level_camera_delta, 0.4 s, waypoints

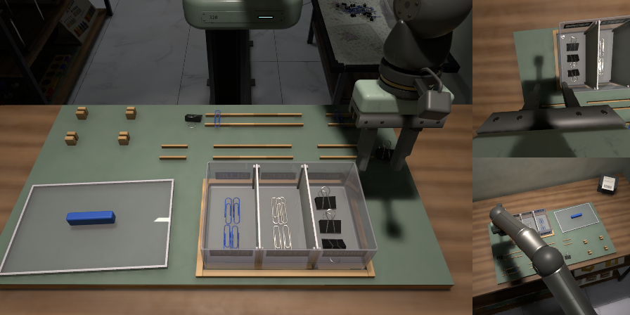R 210 402 326, 0 98 -20, -100 0 0, 41. Camera 519, 0 77 64, 100 0 0

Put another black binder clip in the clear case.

R559545591522500500500
